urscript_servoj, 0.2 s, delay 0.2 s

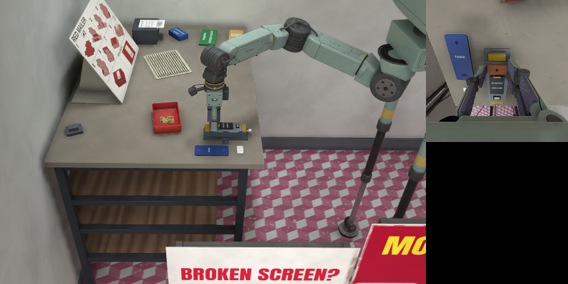R joints 41 103 -90 76 -77 94 44, 824 -20 58, 0 0 -100, -14 -99 0, 43. Torso joints 571. Base. Camera 1021 1233 1034, -12 -76 -64, -99 14 1
servoj([0.7150, 1.8057, -1.5630, 1.3344, -1.3413, 1.6336, 0.7676])
rq_move(165)
set_torso([0.571])
set_base([0.000, 0.000, 0.0000])

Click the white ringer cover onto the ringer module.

servoj([0.7156, 1.8189, -1.5523, 1.3453, -1.3293, 1.6441, 0.7810])
rq_move(156)
